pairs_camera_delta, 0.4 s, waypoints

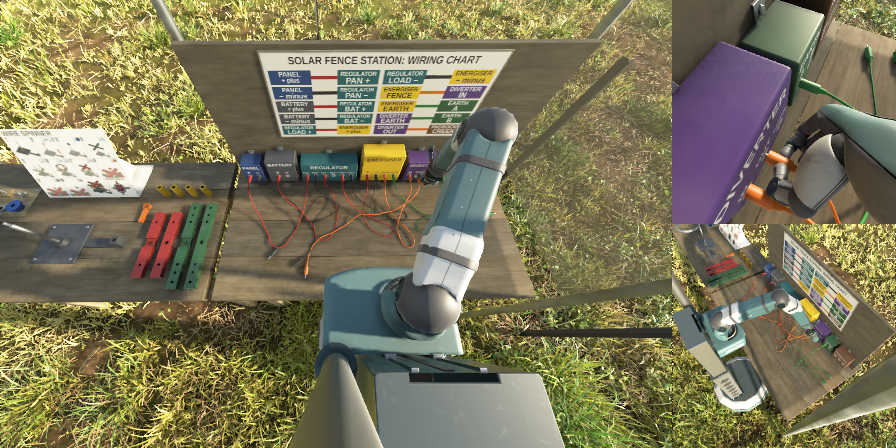R 371 -203 1024, -47 -5 88, 86 21 46, 1, tips 17 34 106, 18 56 109, 7 45 63. Base. Head 0 64. Camera 896, 0 -44 -90

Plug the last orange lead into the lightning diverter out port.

position x=+0 y=-12 z=+5 rotation rx=+0.6 ry=-0.1 rz=-0.5 grip=-1 thumb thumb_x=+4 thumb_y=+22 thumb_z=-14 index index_x=+6 index_y=-24 index_z=-19 middle middle_x=+0 middle_y=+0 middle_z=+0 | base forward=+0 left=+0 turn_left=+0.0
